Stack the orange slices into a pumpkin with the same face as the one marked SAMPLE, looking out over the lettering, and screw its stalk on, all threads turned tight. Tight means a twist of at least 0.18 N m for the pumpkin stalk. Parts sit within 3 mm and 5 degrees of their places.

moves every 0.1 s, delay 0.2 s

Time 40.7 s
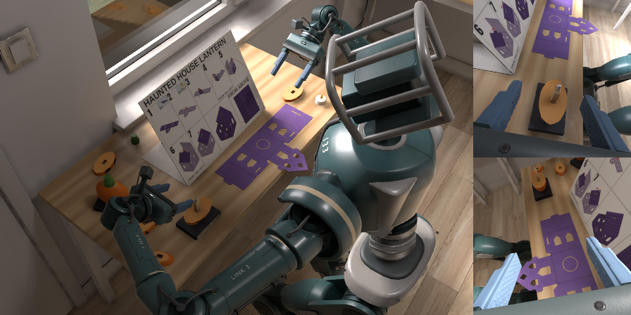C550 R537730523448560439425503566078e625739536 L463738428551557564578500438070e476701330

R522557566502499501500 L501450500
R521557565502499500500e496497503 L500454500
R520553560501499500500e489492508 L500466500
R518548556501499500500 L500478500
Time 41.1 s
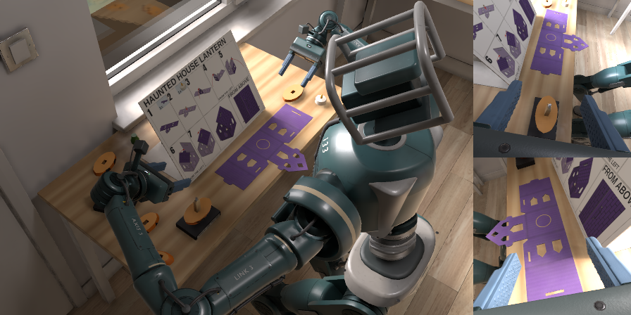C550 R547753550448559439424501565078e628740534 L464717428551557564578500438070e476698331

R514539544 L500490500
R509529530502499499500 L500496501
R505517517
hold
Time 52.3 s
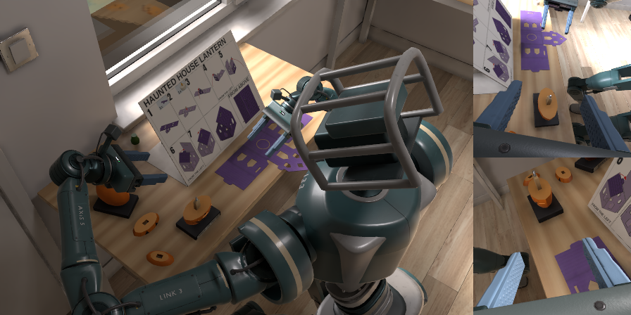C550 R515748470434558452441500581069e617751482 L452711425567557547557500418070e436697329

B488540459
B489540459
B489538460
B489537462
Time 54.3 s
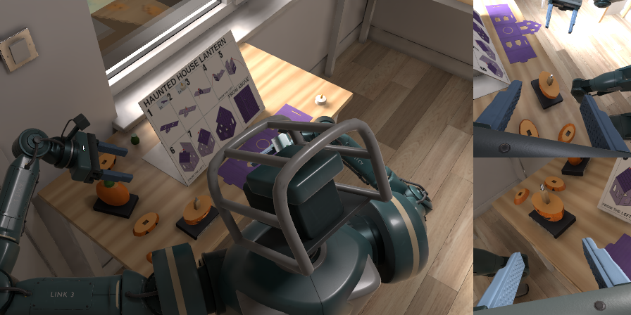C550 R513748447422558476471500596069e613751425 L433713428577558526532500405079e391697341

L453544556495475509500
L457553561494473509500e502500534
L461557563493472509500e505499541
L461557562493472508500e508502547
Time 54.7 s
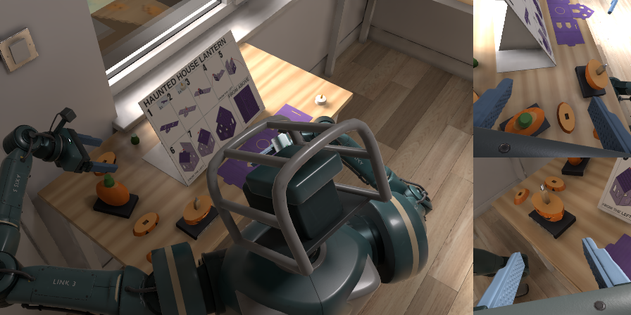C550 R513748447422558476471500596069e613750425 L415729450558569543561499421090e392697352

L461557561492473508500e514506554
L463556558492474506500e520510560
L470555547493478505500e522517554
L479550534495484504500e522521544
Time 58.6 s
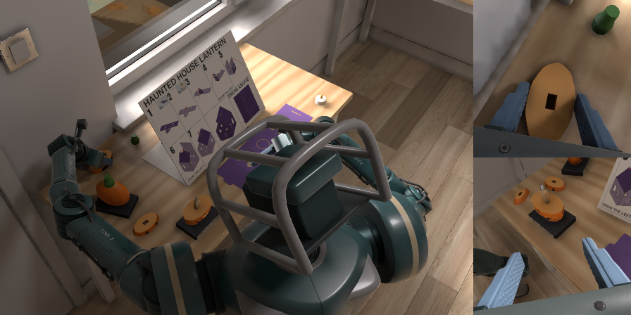C550 R513748447422558476471500596069e613751425 L395779489521583552593500462054e410714393

L515447489500502500500e479462475
L528446481500503500500e479458467
L541449472500504500500e479463460
L551455466500505500500e483469461
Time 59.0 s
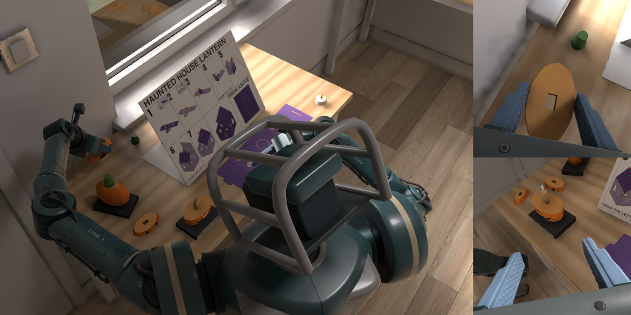C550 R513748447422558476471500596069e613751425 L401759485522583552592501460054e403699384

L555467464500506500500
L556484463499506500500
L556493464499506499500
L555498464500506499500
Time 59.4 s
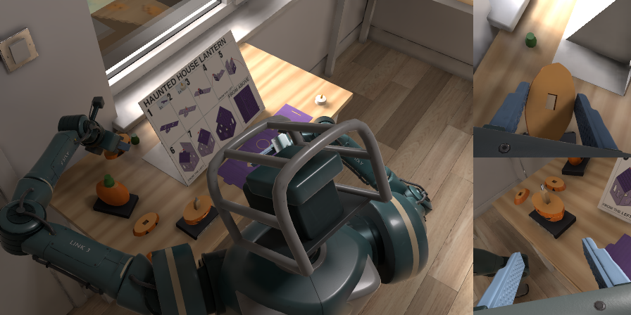C550 R513748447422558476471500596069e613751425 L423745470525583550589501454054e397689369

L555501464500506500500
L556501464500506500500
L556501465500506500500e500492495
L555501465500506500500e501491499
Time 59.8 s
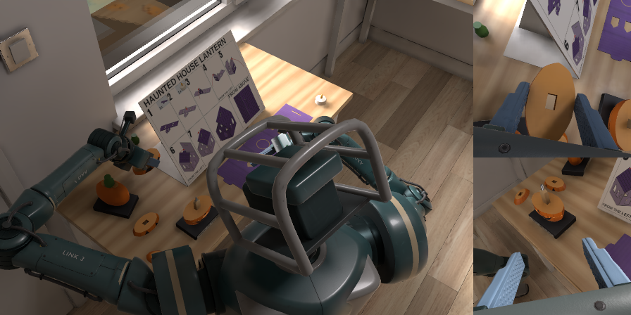C550 R513748447422558476471500596069e613751425 L446744454529583548584501446054e395688362

L553506466500506500500e503493506
L549511468500505499500e504495510
L538515476499504499500e504497513
L524515484e503502512
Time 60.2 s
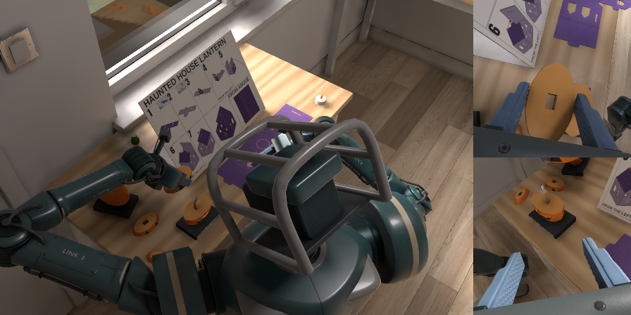C550 R513748447422558476471500596069e613751425 L467746440533582546580501440054e396684364

L511510493500501500500
hold
hold
L500500500
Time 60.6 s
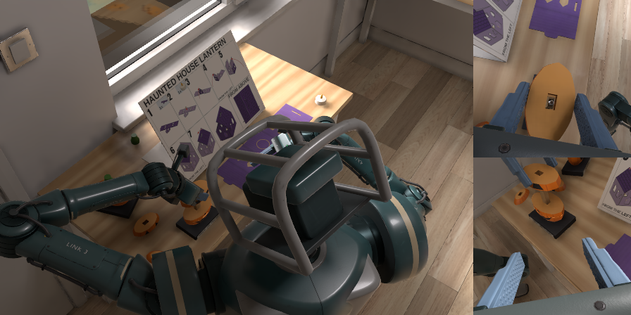C550 R513748447422558476471500596069e613751425 L474751435535582545579501438054e397685367

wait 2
L501503500
L502507499
L501511499
L501514499
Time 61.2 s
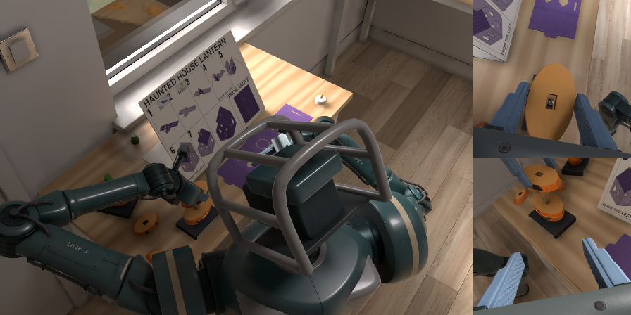C550 R513748447422558476471500596069e613751425 L474752435534582545579501438054e397686368

L500516500
L500517500
L500518500
L500519500
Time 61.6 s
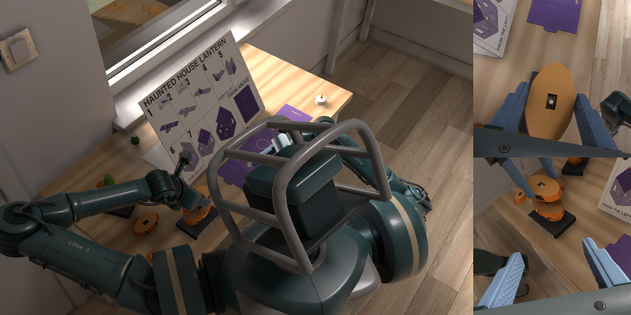C550 R513748447422558476471500596069e613751425 L474758435535582545579501438054e397689370

L500515500
L500510500e500501503
L500505500e501500502
Le502499502
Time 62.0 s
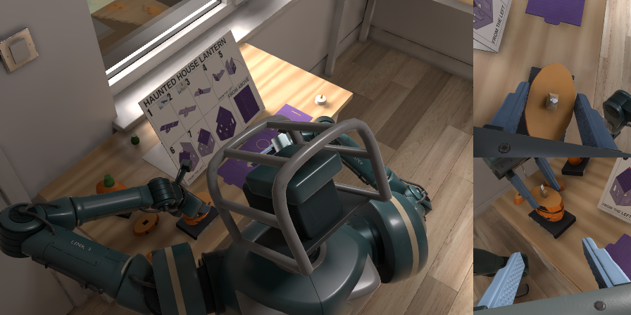C550 R513748447422558476471500596069e613751425 L475765435535582545579500438054e397692372

hold
hold
L500500500500500500516
hold
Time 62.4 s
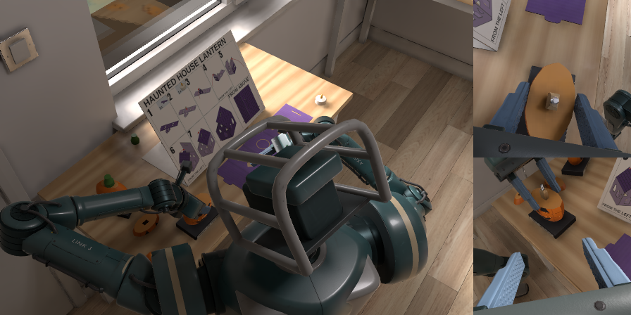C550 R513748447422558476471500596069e613751425 L474765435534583545579501438054e397692372

hold
hold
hold
hold
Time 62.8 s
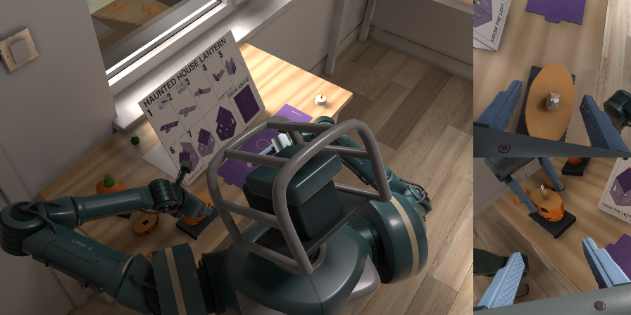C550 R513748447422558476471500596069e613751425 L474765435534583545579501438070e397692372

L500491501
L501480504501502499500
L504463515505508495500
L507450528509514491500
L510446537511517488500
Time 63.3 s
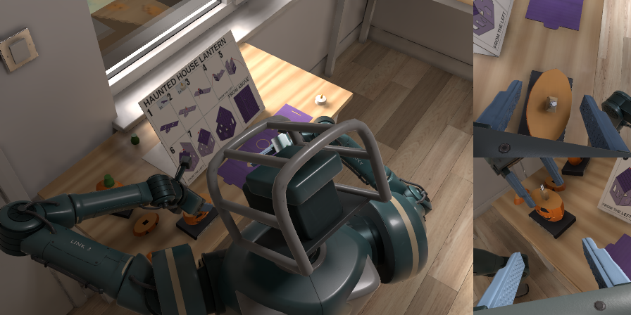C550 R513748447422558476471500596069e613751425 L475757437539580545576500435070e397689370

L512450541512519486500e500515508
L511457537511518486500
L507467526508514489500
L505478515505508493500
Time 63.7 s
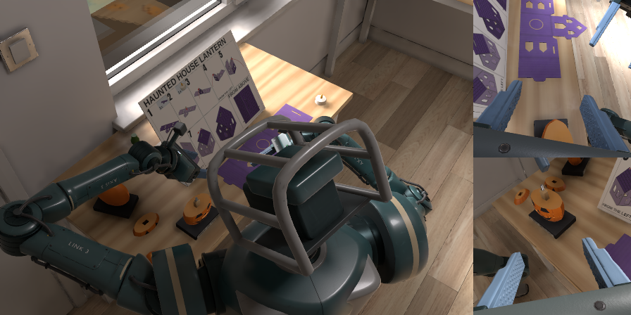C550 R513748447422558476471500596069e613751425 L479736453563564544558499418070e397692372

L503489506
L501497501501501499500
hold
hold
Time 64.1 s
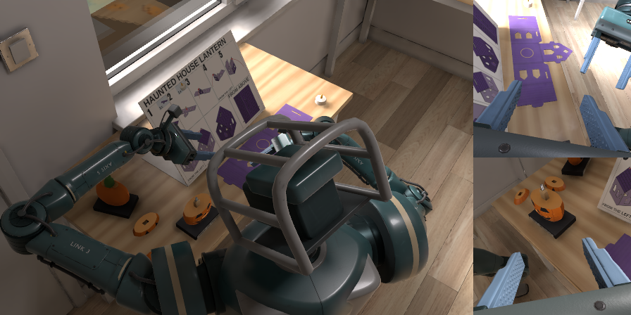C550 R513748447422558476471500596069e613751425 L481730457570557542551500414070e398694374

B497499503
B488495515
B474487533
B461480550
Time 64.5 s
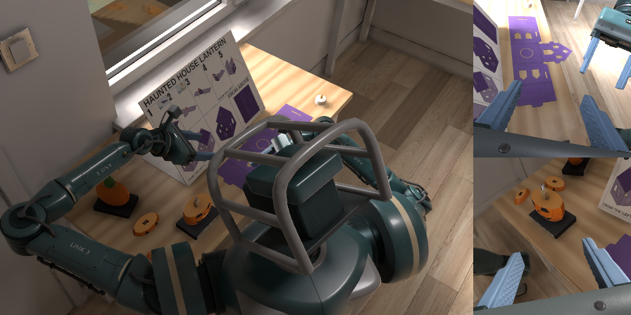C550 R512749445422558475470501595069e613751424 L480731456570557543553500415070e398695371

B452474561
B449472566
B450473565
B457477557
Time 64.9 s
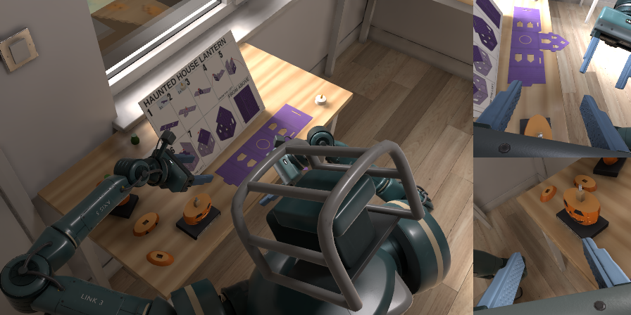C550 R511748427427558463455500589069e614751423 L478730431562557554566500425070e411695335

B467483543
B481490525
hold
hold
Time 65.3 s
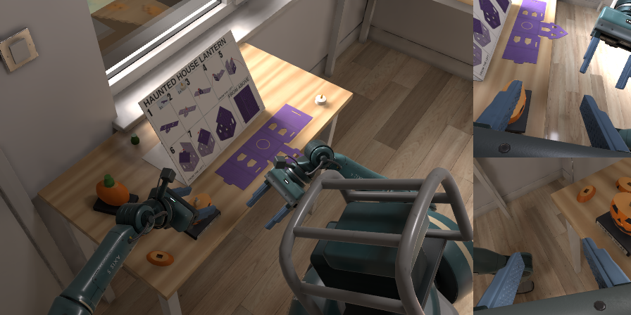C550 R513748412433558454443500582069e615751422 L479730412554557562575500434070e425695308

hold
hold
hold
hold
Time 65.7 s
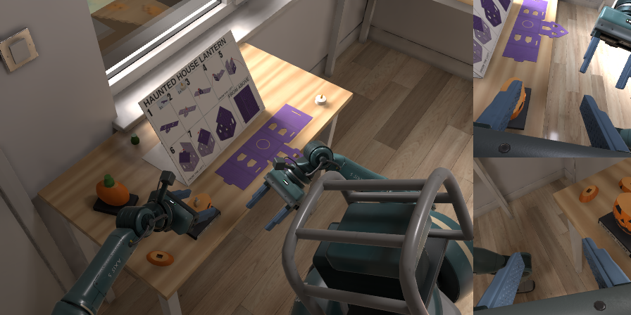C550 R513748413433558454443500582069e614751422 L479730413554557562575500434070e425695308

L487507498500500500460
L472516497500499500460
L453530503500499500463
L442542511500499500500
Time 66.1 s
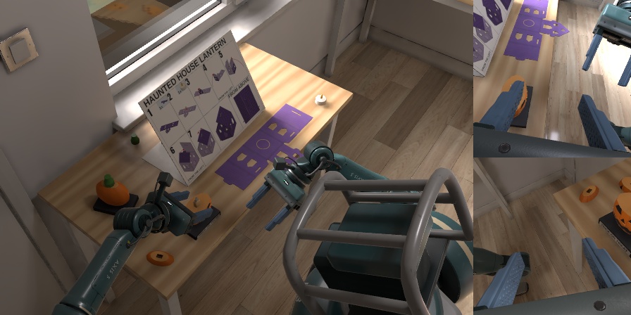C550 R513748412433558454443500582069e614751422 L473733412554557562575500434057e425697306

L438550520500498500500
L440552525500498500500
L445551526500498500500
L453548524500498500500
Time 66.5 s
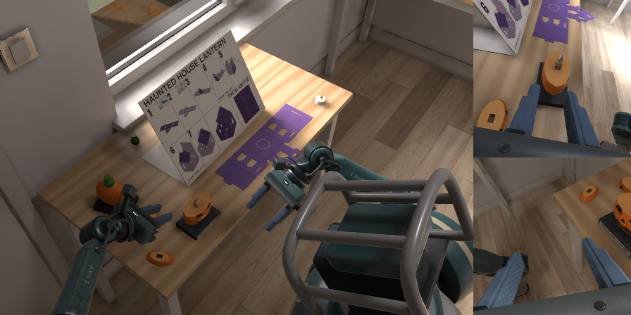C550 R513748412433558454443500582069e615751422 L449753420553557563577500436029e426709311

L468536516
L483523509
L493510504
L498504502500499500500
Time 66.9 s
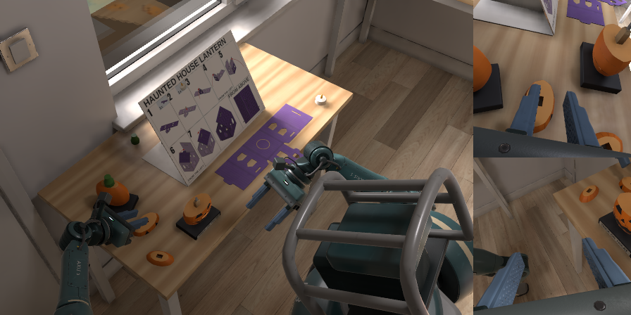C550 R513748412433558454443500582069e615751422 L434768427552557564578500437029e430719323

hold
hold
hold
hold
hold
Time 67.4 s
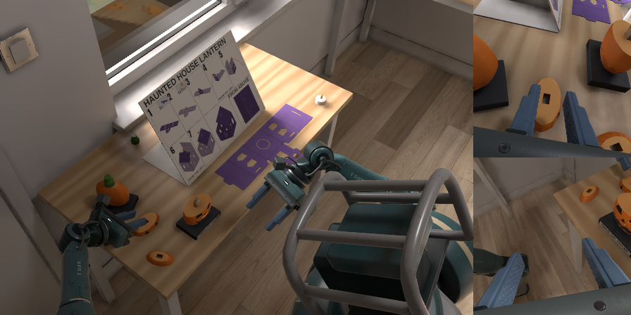C550 R513748412433558454443500582069e615751422 L434769427551557564578500438029e430720324

L500499501
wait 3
L502502500498500499500
L504504501497500497500
L508507502494500494500
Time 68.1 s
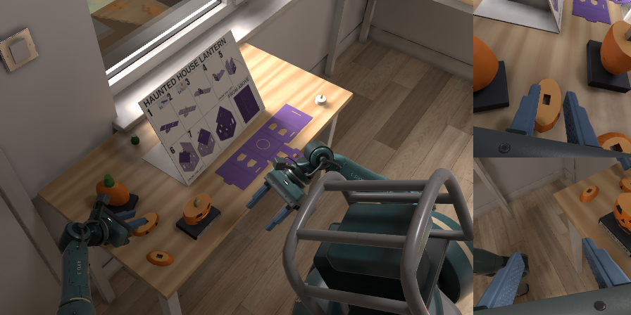C550 R513748412433558454443500582069e615751422 L434769427551557564578499438029e430720324

L511510503492500491500
L512511503492500489500
L512510503492500489500
L509509502494500492500
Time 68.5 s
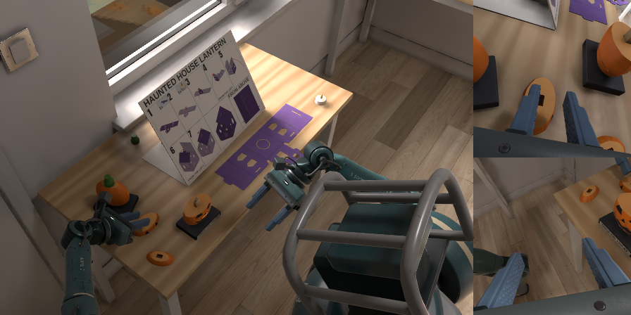C550 R513748412433558454443500582069e615751422 L437772428557558559578486438029e433721330

L506509501496500494500
L503508500
L501507501
hold
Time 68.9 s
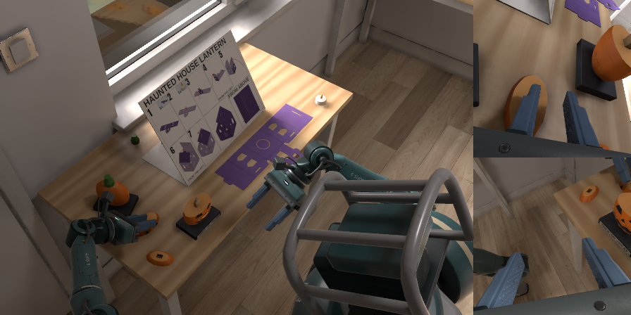C550 R513748412433558454443500582069e615751422 L441776429563555554575472440029e436724334

L499502501
L498501501501500502500
L498502501503500504500
L499503501506500508500e494497490
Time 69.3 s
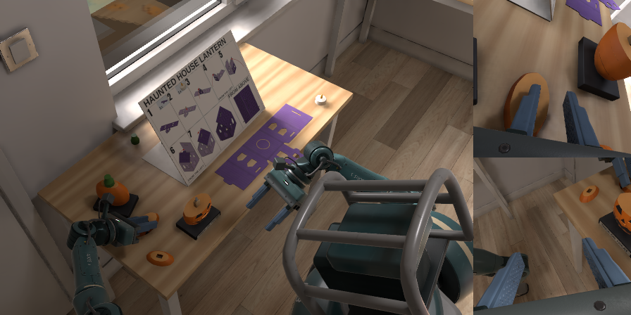C550 R513748412433558454443500582069e615751422 L440778429563555554575473440029e436725335

L500505500509500511500
L500505499510500513500
L500506499510500512500
L500503500506500508500
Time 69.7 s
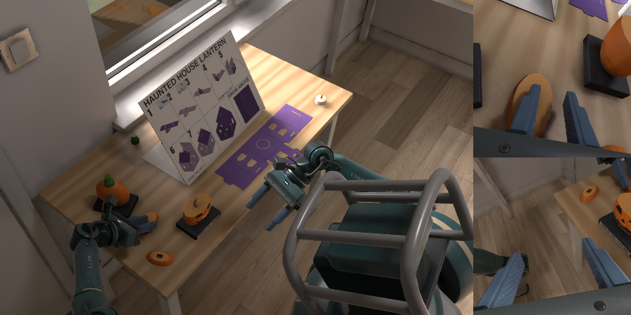C550 R513748412433558454443500582069e615751422 L440779429556557560578488438029e434724329

hold
L500500500
hold
hold
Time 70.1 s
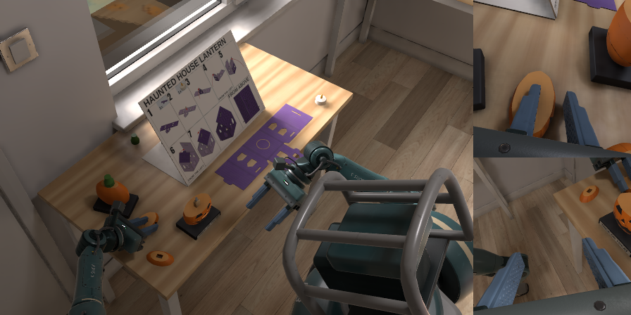C550 R513748412433558454443500582069e615751422 L440780429551558564578500438029e433724326

hold
L499500497
L497500492501500499500
L493500483
L489501475
L485501468
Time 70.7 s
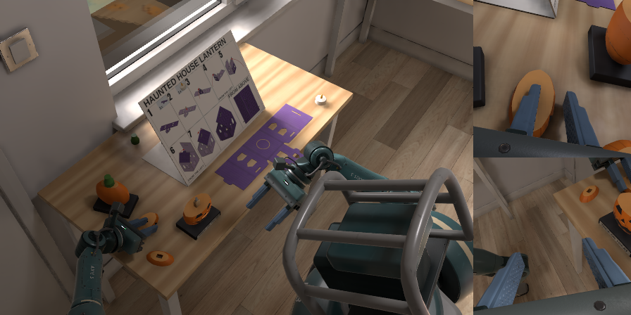C550 R513748412433558454443500582069e615751422 L440780427551557564578500438029e431725323

L484501465
L484501466
L486501471
L489501480
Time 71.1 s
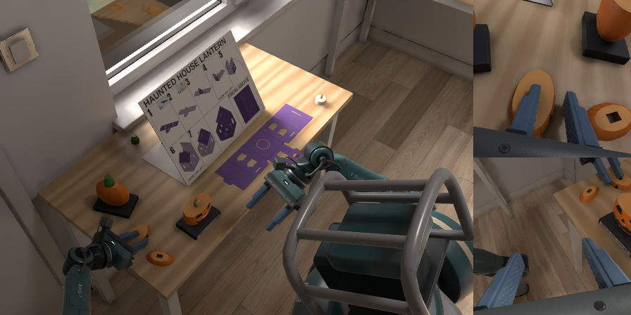C550 R513748412433558454443500582069e615751422 L433780414551557565578500438029e428724311

L493501488
L497501494
hold
hold
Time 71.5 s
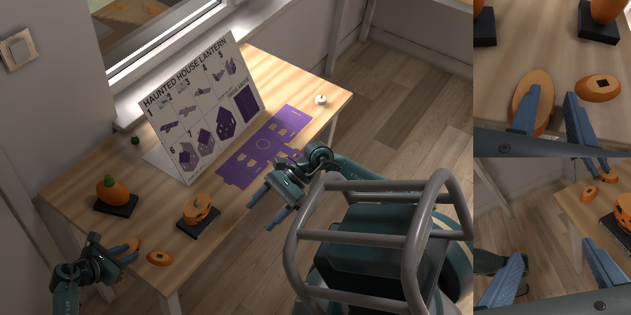C550 R513748412433558454443500582069e615751422 L429780407551557565578500438029e428723306

hold
L499501498
L497501495500499500500
L494502492
L492502490499499500500
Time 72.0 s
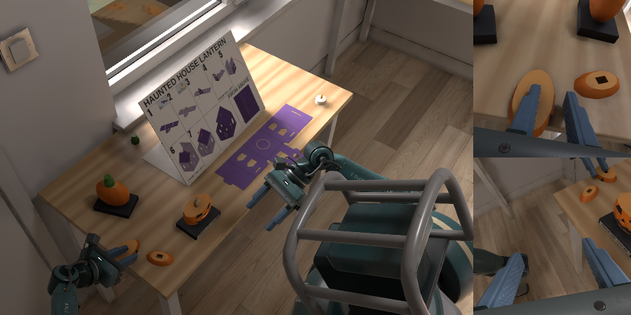C550 R513748412433558454443500582069e615751422 L429780406551556565578500438029e428723305

L492502491499499500500
L494501494
L497501497
hold
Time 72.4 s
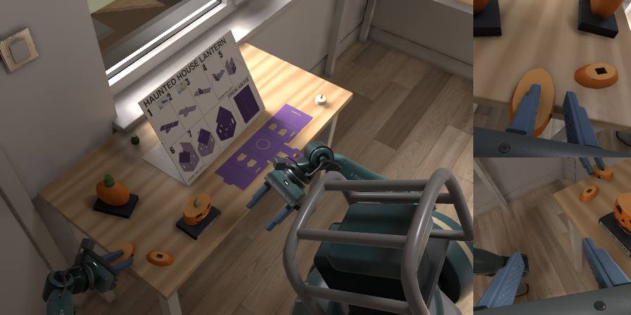C550 R513748412433558454443500582069e615751422 L426780402550557565579500439029e427723303

L500497500
L500495500
L499491500e498491498
L498490501500500500536e498492500
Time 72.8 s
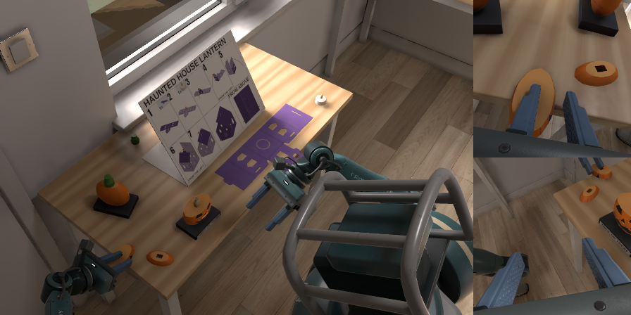C550 R513748412433558454443500582069e615751422 L426779402550557565579500439029e427722302

L494493502
L490499503499501500500
L488501503
L490501503
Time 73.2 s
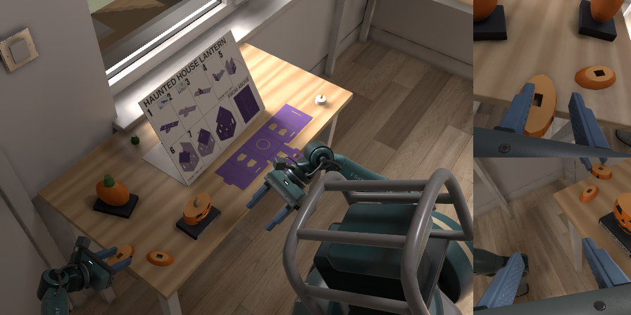C550 R513748412433558454443500582069e615751422 L424777403550557565579500439051e427720304

hold
hold
L499500500
hold
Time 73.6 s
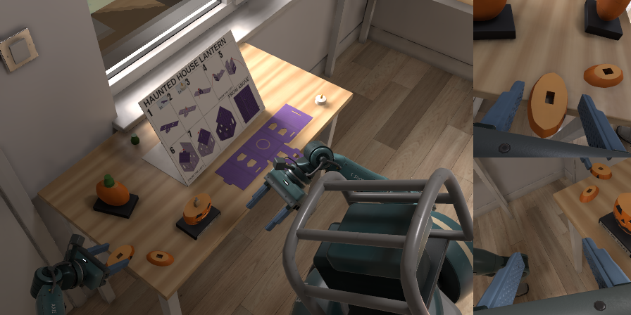C550 R513748412433558454443500582069e615751422 L421777404551557564579500438065e427721306

L500500500
hold
L500503500
L500507500
L500510500
